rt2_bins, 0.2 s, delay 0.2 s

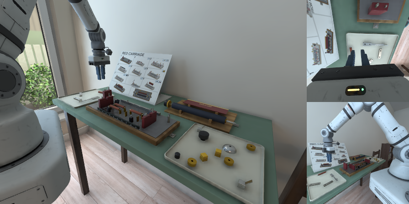R 411 439 125, 0 0 -100, -91 -42 0, 18. Base. Camera 179 -402 307, 55 75 -37, 81 -58 4

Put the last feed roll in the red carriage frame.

0 129 146 101 128 128 133 214 128 128 128
